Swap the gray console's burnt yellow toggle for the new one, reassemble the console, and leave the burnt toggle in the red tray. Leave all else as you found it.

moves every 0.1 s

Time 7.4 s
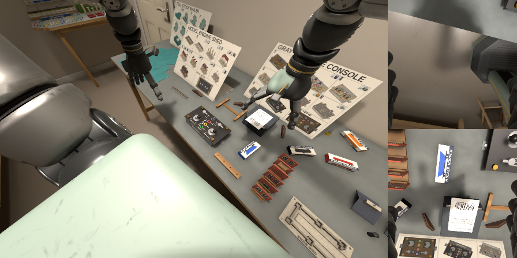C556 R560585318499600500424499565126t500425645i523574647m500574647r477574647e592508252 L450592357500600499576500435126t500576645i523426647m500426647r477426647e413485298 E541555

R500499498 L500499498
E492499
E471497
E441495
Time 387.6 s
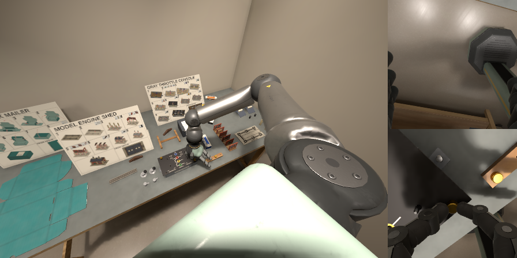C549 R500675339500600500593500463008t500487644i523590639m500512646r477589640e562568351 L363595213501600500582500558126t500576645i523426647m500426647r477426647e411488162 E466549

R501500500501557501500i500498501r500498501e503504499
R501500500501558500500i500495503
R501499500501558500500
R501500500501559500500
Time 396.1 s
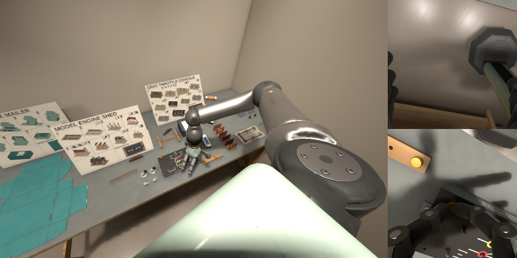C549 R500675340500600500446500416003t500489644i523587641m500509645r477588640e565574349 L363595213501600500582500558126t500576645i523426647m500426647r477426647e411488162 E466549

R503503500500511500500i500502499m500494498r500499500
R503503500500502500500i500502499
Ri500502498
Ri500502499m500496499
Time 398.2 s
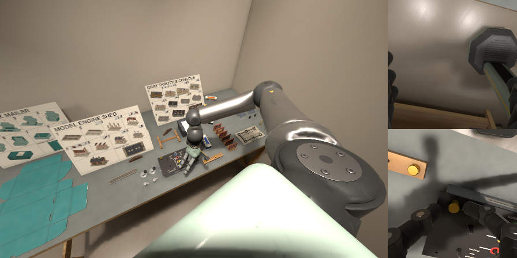C549 R501675339500600500432500427025t500478645i523603629m500520646r477598633e566573349 L363595213501600500582500558126t500576645i523426647m500426647r477426647e411488162 E466549

R513484500500473500500
R518492501500462500500r500504496
R522497501499457499500
R522500502499455500500
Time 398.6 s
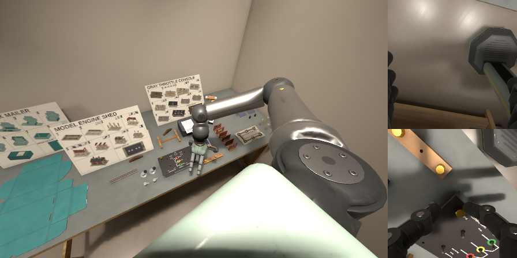C549 R508670340501600500479500402024t500478645i523603629m500520646r477598633e574570347 L363595213501600500582500558126t500576645i523426647m500426647r477426647e411488162 E466549

R521504502500455500500r500507494
R519508501500459500500e513497495
R514514500500470500500r500504496
R509518500500483500500
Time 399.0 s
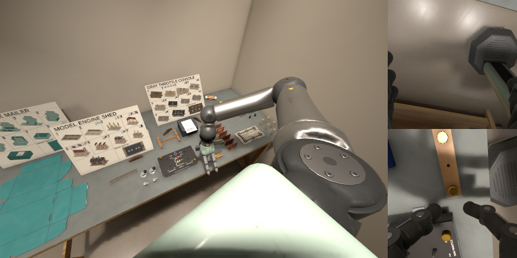C549 R515673341500600500537500407024t500478645i523602629m500520646r477603629e580569345 L363595213501600500582500558126t500576645i523426647m500426647r477426647e411488162 E466549

R505513499500492499500
R501504500500498500500r500503497
Rr500504496
Rr500504496
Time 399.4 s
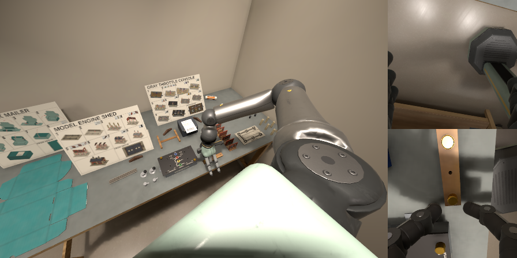C549 R516677341500600500543500410024t500478645i523602629m500520646r477599632e580570345 L363595213501600500582500558126t500576645i523426647m500426647r477426647e411488162 E466549

Rr500504496
Rr500504496
R501503499t500502500m500498500r500504497
R501509498m500495499r500503497
R501512498t500500501m500499500r500504497
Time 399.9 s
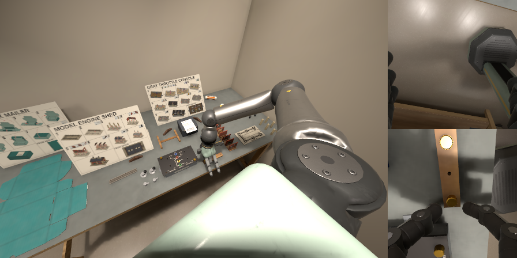C549 R516678341500600500543500410023t500479645i523602629m500520646r477600632e580571345 L363595213501600500582500558126t500576645i523426647m500426647r477426647e411488162 E466549

R500512499t500501500m500499500
R501508499t500504499i500499501m500494498r500499501
R501503499t500501500i500500499m500499500r500501500
Rm500501500
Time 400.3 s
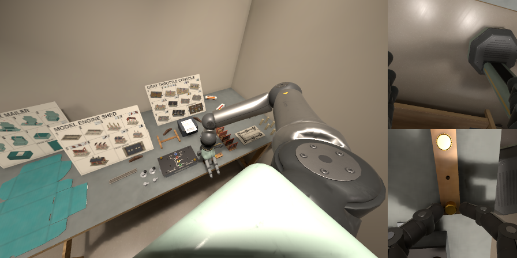C549 R517682341500600500543500410017t500481644i523602630m500516646r477602630e579573345 L363595213501600500582500558126t500576645i523426647m500426647r477426647e411488162 E466549

Rm500503501
Rt500503500i500502498m500499501
Rt500505500m500497501
Rm500496500
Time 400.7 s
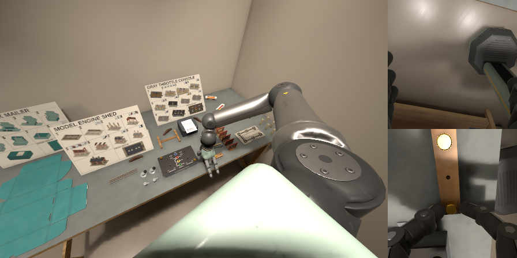C549 R516682341500600500543500410015t500483645i523599633m500515647r477602630e579573345 L363595213501600500582500558126t500576645i523426647m500426647r477426647e411488162 E466549

Rt500504500m500495500
Rt500499500m500495500
R501500499t500499500m500495500
Rt500503499m500496498
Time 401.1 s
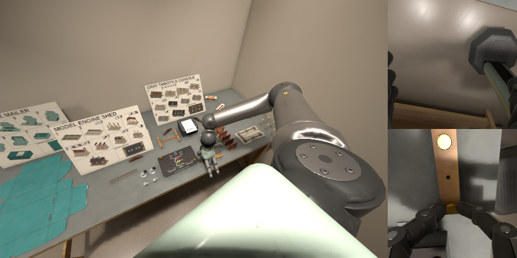C549 R516682341500600500543500410011t500483645i523599632m500512647r477602630e579573345 L363595213501600500582500558126t500576645i523426647m500426647r477426647e411488162 E466549

Rt500508497i500501499m500493496r500498501
Rt500511496i500497502m500489494r500495505
Ri500494504m500489495r500492506
Ri500494504r500493505
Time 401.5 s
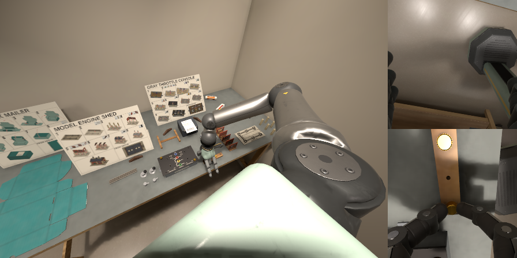C549 R516682341500600500543500410009t500486644i523592638m500512646r477595636e579573345 L363595213501600500582500558126t500576645i523426647m500426647r477426647e411488162 E466549

Rt500508497i500497502r500493505
Ri500499500r500493504
Rr500493504
Rr500494504
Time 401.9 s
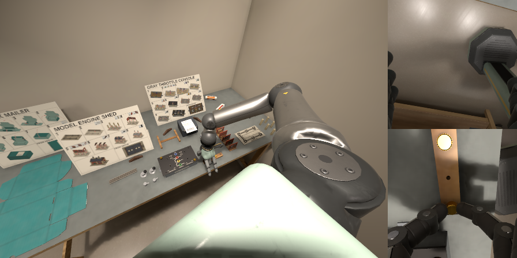C549 R516682341500600500543500410009t500486644i523585642m500512646r477586641e579573345 L363595213501600500582500558126t500576645i523426647m500426647r477426647e411488162 E466549

R500491499i500503498r500493504
R499477499500499500500
R491468496500495500500r500498501
R479466491500489500500r500498500
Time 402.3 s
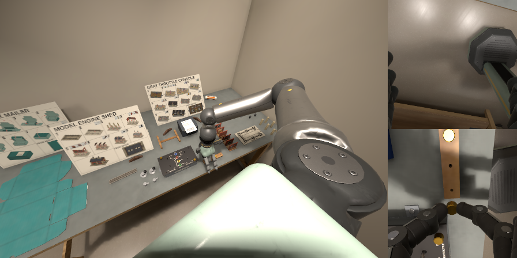C549 R515674340500600500546500411009t500486644i523585643m500512646r477581644e579570345 L363595213501600500582500558126t500576645i523426647m500426647r477426647e411488162 E466549

R466474486500482500500e467492513
R455488483500476500500e452496516
R450497481500473499500r500498501
R449499481500473499500e439499511
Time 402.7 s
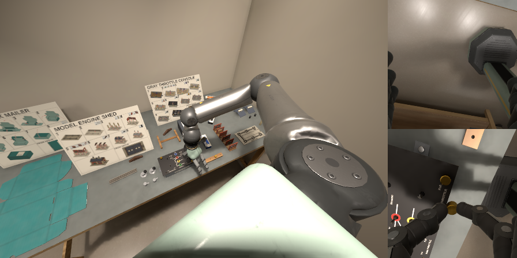C549 R494668332501600500576500435009t500486644i523585643m500512646r477579644e561568351 L363595213501600499582500558126t500576645i523426647m500426647r477426647e411488162 E466549

R449499481500472500500e438492507
R450500480500472500500e439494502
R452500480500473500500e444499497
R453500481500473501500e448499493
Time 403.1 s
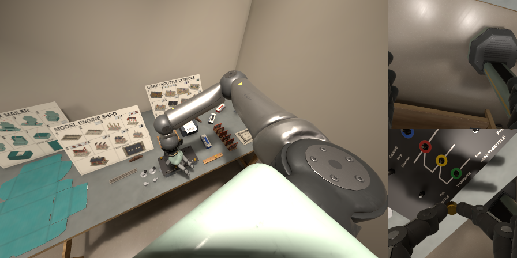C549 R475668325501600500595499467009t500486644i523585642m500512646r477578645e534566352 L363595213501600500582500558126t500576645i523426647m500426647r477426647e412488162 E466549

R458504484500477501500e455502491
R471510488500484500500
R484511492500490500500
hold
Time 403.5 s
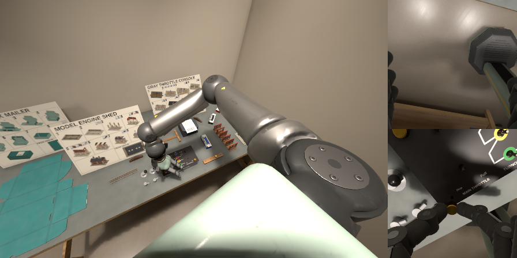C549 R461671319501600500600499494009t500486644i523585642m500512646r477578645e519568348 L363595213501600500582500558126t500576645i523426647m500426647r477426647e412488162 E466549

R501500500
hold
hold
hold
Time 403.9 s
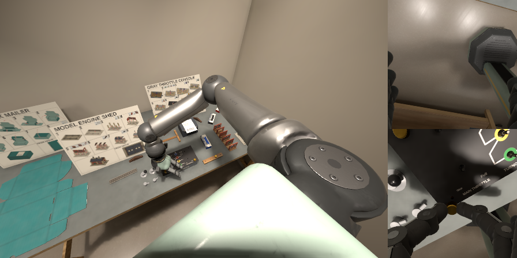C549 R461672319501600500600500494009t500486644i523585642m500512646r477578645e519568348 L363595213501600500582500558126t500576645i523426647m500426647r477426647e411488162 E466549

R502503500
R503506501
R503506502
R502504501500500501500
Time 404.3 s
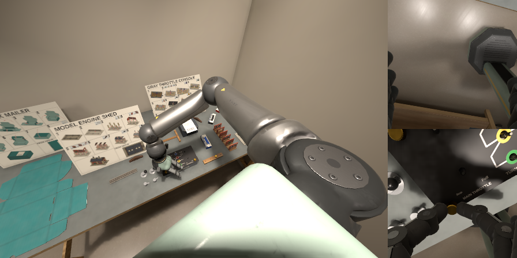C549 R461674320501600500600499494009t500486644i523585642m500512646r477578645e519569348 L363595213501600500582500558126t500576645i523426647m500426647r477426647e412488162 E466549

hold
hold
hold
hold
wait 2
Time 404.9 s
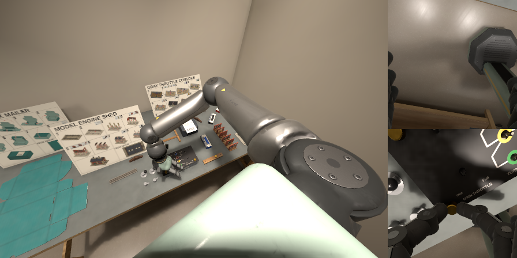C549 R461674320500600500600500494009t500486644i523585642m500512646r477578645e520570348 L363595213501600500582500558126t500576645i523426647m500426647r477426647e412488162 E466549

hold
R501501500
R501502500
R502502500
R502501499
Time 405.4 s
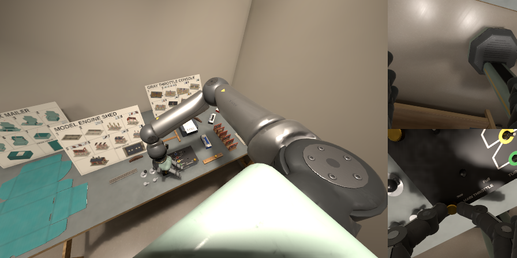C549 R461675320500600500600500494009t500486644i523586642m500512646r477578645e520570348 L363595213501600500582500558126t500576645i523426647m500426647r477426647e412488162 E466549

hold
hold
R501500499
R500501499499504500500
R500500499500524500500
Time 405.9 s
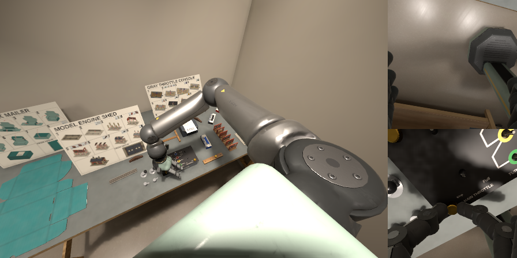C549 R461675320500600500599500487009t500486644i523586642m500512646r477578645e519571348 L363595213501600500582500558126t500576645i523426647m500426647r477426647e412488162 E466549

R500500499500546501500
R500500499500557501500
R500500500500559501500e499503499
R500500500500560501500
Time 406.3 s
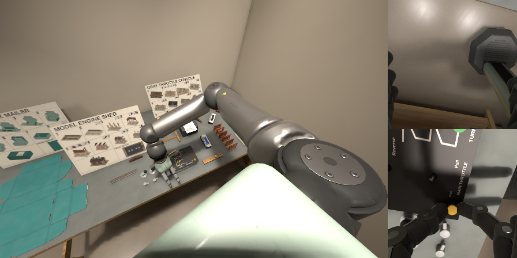C549 R461675320500600500557500418009t500486644i523586642m500512646r477578645e521574347 L363595213501600500582500558126t500576645i523426647m500426647r477426647e411488162 E466549

R500500500501559501500e499499500
R500500500501559501500e498498500
R500500500500559501500e500500500
R500500501500560501500e499499500
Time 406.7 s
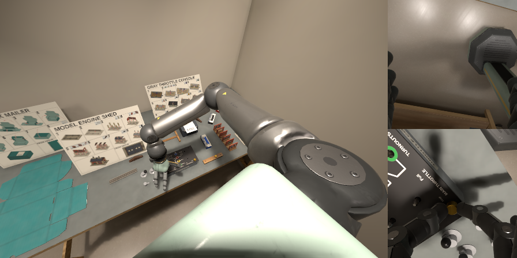C549 R461675320500600500472500404009t500486644i523586642m500512646r477578645e521574348 L363595213501600500582500558126t500576645i523426647m500426647r477426647e411488162 E466549

R500500501500559500500
R501499501500560501500e500499500
R501500501501559501500
R501500501501558501500e500500500
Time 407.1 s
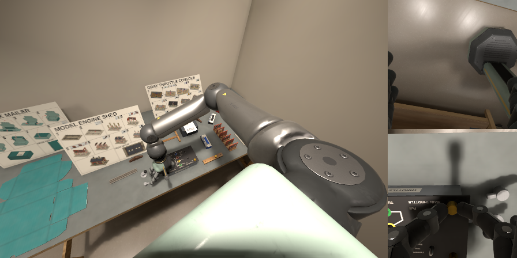C549 R461676320500600500408500461009t500486644i523586642m500512646r477578645e521575348 L363595213501600500582500558126t500576645i523426647m500426647r477426647e411488162 E466549

R501499501500559501500e499498500
R502500501500559501500e501502500
R502500501500554501500t500506498m500491497e499499500
R502499501500535500500t500502499i500501500m500497499
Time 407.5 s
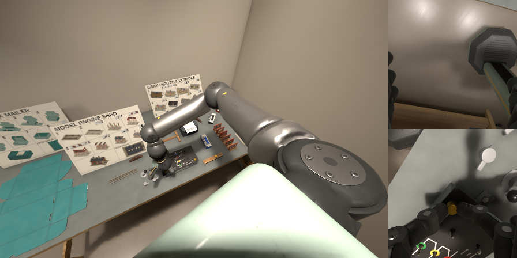C549 R461675320500600500409500541009t500486644i523586642m500512646r477578645e521574348 L363595213501600500582500558126t500576645i523426647m500426647r477426647e412488162 E466549

R502499501500508500500t500499500m500501500
R501499501500477500500
R501499501500453500500t500499500m500501500e493487500
R501499500500442500500t500499500
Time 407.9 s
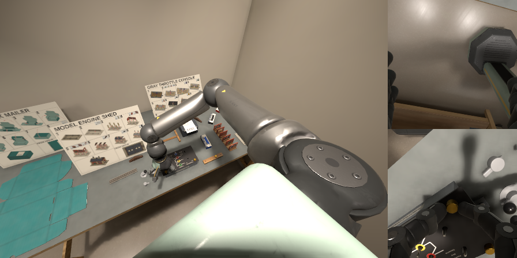C549 R461675320500600500400500499012t500484645i523586642m500514646r477578645e520571348 L363595213501600500582500558126t500576645i523426647m500426647r477426647e412488162 E466549

R501499500500441500500t500499500i500501500m500502500r500502499
R501499499500441499500e491485499
R500499499500442499500
R500499500500442500500
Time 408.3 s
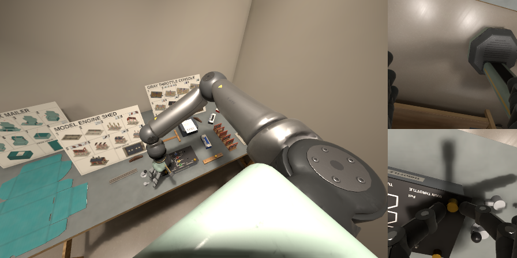C549 R461675320500600500429500429015t500483645i523586642m500516646r477579644e517565347 L363595213501600500582500558126t500576645i523426647m500426647r477426647e412488162 E466549

R501499500500442500500t500499500i500507496r500511494e492486498
R501499500500441499500i500509494r500514492
R501499500500441499500r500514492
R501499499500443499500i500509494r500511493e489484496
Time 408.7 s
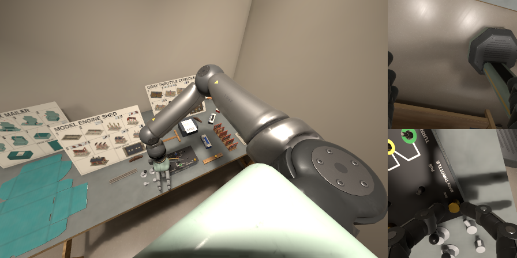C549 R461675320500600500521500402016t500483645i523594637m500516647r477594636e513559346 L363595213501600500582500558126t500576645i523426647m500426647r477426647e412488162 E466549

R501499499500442500500t500501500i500510492r500511491
R501499500500442500500t500504500
R502499500500446499500r500504496e499496500
R502499499499466499500t500504500
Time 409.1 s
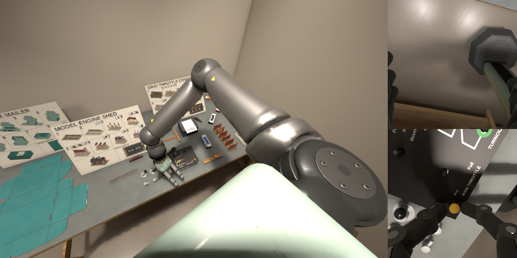C549 R461675320500600500586500448014t500485645i523601631m500517647r477599633e510554345 L363595213501600500582500558126t500576645i523426647m500426647r477426647e412488162 E466549

R502500500499492500500t500504500e505510502
R501500500500523501500t500504500
R501500500501547501500t500502500
R502500499501557501500t500502499i500501499m500495498
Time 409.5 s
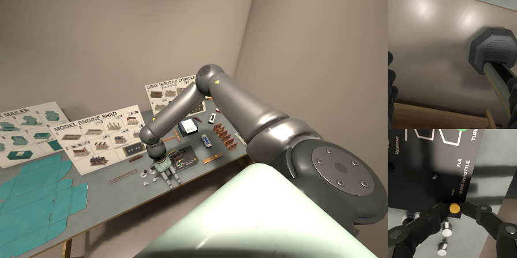C549 R461675320500600500556500417012t500488645i523601630m500517647r477599633e513559346 L363595213501600500582500558126t500576645i523426647m500426647r477426647e412488162 E466549

R502500499500559501500t500505497i500498501m500490496r500501499
R502500500500558500500t500507496i500494505m500487495r500497502
R502500500500558500500t500508496i500493506m500489496r500495504
R502499499500558501500i500494505r500495504e505513500
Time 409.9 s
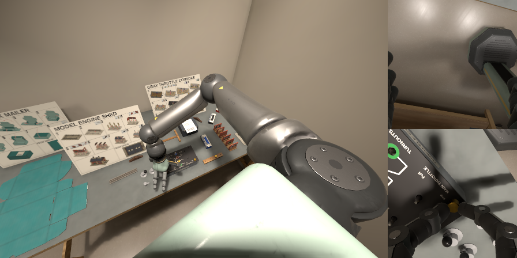C549 R461675320500600500482500402009t500488644i523595636m500514645r477593637e518567348 L363595213501600500582500558126t500576645i523426647m500426647r477426647e412488162 E466549

R502499499500559501500i500495503r500497502e503507500
R502500499500558501500i500496503r500498501
R502500499500558501500m500491497r500498501e505510500
R501499498500558501500r500497502
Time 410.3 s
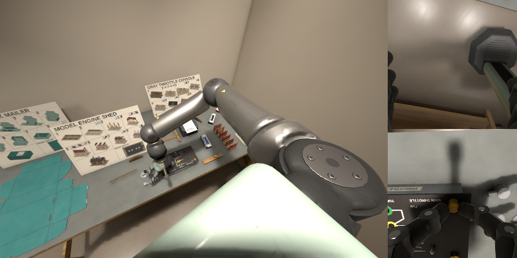C549 R461675320500600500407500462008t500488644i523589640m500514645r477589640e520571348 L363595213501600500582500558126t500576645i523426647m500426647r477426647e412488162 E466549

R501499498500558501500i500501499r500495503
R501499498500557501500e502508499
R500500498500554500500e496499499
R500499498500533500500t500508497i500497501r500498501
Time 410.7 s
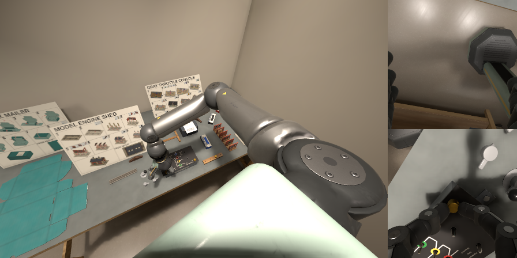C549 R461675320501600500409501541008t500487644i523589640m500513646r477585642e521574347 L363595213501600500582500558126t500576645i523426647m500426647r477426647e411488162 E466549

R500499499500512501500i500496502r500498501
Ri500495503r500498501
Ri500494503r500498501
Rt500506498i500496502m500493498
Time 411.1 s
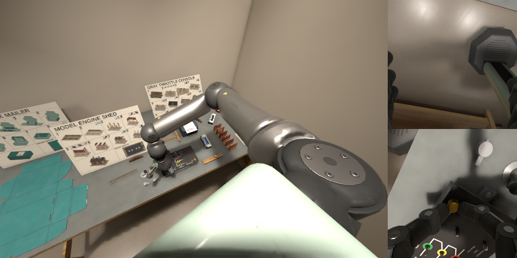C549 R461675320500600500411500545008t500488644i523584643m500514646r477583643e521574348 L363595213501600500582500558126t500576645i523426647m500426647r477426647e411488162 E466549

Rt500502499i500500499m500498499r500501500
R500499498500496500500t500499500i500504498m500501500
R500499498500475500500
R500499499500452500500t500499500m500501500e493488500
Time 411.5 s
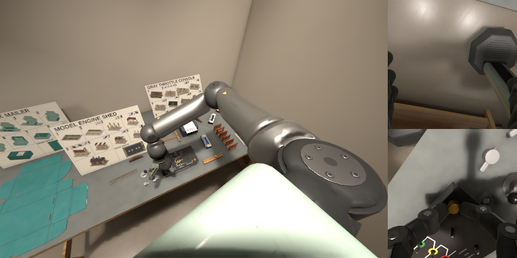C549 R461675320500600500402500522012t500486644i523585642m500515646r477585643e521574348 L363595213501600500582500558126t500576645i523426647m500426647r477426647e411488162 E466549

R500499500500443500500t500499500
R501499500500441500500r500500499
R501499500500442500500r500501499e491486499
R501499501500442500500m500499500r500500499
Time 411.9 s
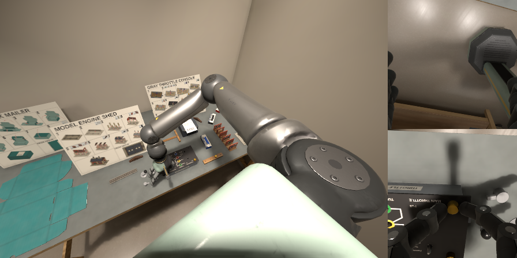C549 R461675320500600500415500447013t500485645i523586642m500516646r477584643e518567348 L363595213501600500582500558126t500576645i523426647m500426647r477426647e411488162 E466549

R501499501500441499500
R501499500500442499500e489486497
R500499500500442500500
R501499501500442500500e490484497
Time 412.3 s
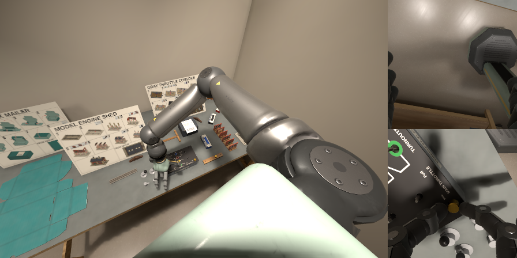C549 R461675320500600500499500400013t500485645i523586642m500515646r477584642e515561347 L363595213501600500582500558126t500576645i523426647m500426647r477426647e412488162 E466549

R501499500500442499500
R501499500500441499500i500517488m500501500r500519487
R501499500499441499500t500504500e489485495
R501499500500445500500e496494498
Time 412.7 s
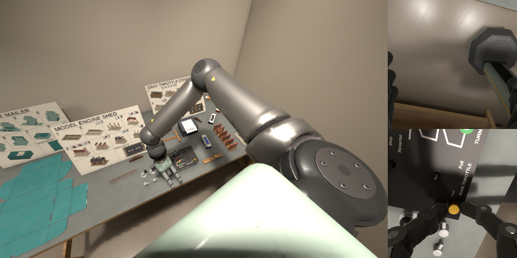C549 R461675320500600500577500436013t500486645i523599632m500517646r477600632e510554345 L363595213501600500582500558126t500576645i523426647m500426647r477426647e412488162 E466549

R501499500500466500500e502504501
R502500499500492500500t500504500m500501500e508513504
R502500499500523500500t500501499m500497499
R502500499500547501500t500504498i500497502m500492497r500497502
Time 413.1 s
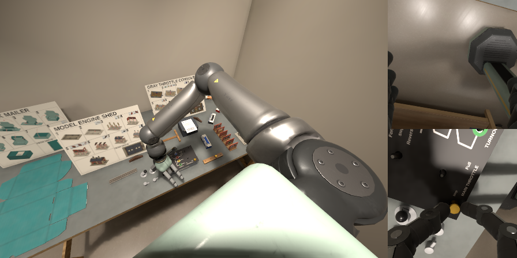C549 R461675320500600500579500439011t500488645i523602630m500517646r477602629e513558346 L363595213501600500582500558126t500576645i523426647m500426647r477426647e412488162 E466549

R502500499500556501500t500505497i500494505m500490496r500493506
R503500500500559501500t500507497i500494505m500490497
R502500499500559501500t500507497i500494505m500490497r500494505
R502500499500558500500i500494505r500494505e504513500
